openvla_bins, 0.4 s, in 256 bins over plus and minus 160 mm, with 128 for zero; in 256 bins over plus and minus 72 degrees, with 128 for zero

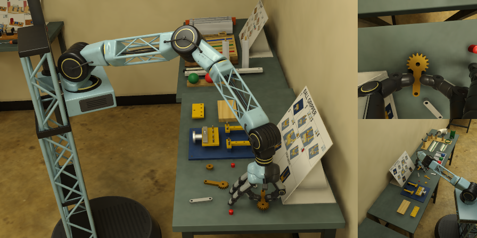R 308 296 1585, 8 85 52, -98 -2 18, 9, tips 0 -18 157, 30 114 165, 0 15 159, -30 114 165. Camera 1113, -7 -85 -52

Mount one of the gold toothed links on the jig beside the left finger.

122 105 132 125 99 111 0 128 128 128 128 120 132 128 127 127 128 120 133
